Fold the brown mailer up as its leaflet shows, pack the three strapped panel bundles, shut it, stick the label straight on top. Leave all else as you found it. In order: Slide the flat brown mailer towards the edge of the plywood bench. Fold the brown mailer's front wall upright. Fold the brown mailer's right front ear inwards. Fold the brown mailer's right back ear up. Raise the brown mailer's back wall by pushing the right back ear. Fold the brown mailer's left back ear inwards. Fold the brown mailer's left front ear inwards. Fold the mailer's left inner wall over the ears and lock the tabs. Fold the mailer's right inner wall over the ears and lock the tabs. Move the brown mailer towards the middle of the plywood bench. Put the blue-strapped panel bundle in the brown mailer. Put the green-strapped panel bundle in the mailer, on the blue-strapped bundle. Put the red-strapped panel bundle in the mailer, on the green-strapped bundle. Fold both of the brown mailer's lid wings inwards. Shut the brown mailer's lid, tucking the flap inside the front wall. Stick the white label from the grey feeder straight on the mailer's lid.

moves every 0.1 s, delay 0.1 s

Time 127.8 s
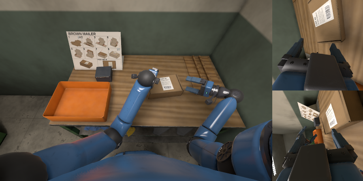C556 R574637358421527555531595498094e569647269 L525638368529574560468567433094e469639279 E497556

done
